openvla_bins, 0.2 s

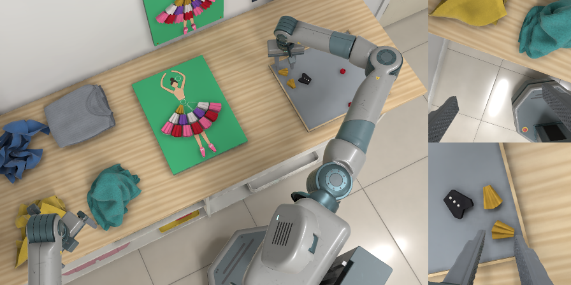R 273 -297 1836, 11 33 94, -99 7 10, 44. L -396 293 1361, 1 34 94, 59 -76 27, 128. Base. Camera 2479, -1 -34 -94

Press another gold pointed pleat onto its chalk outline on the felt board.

128 131 136 128 129 130 89 128 128 128 128 128 128 255 128 128 128
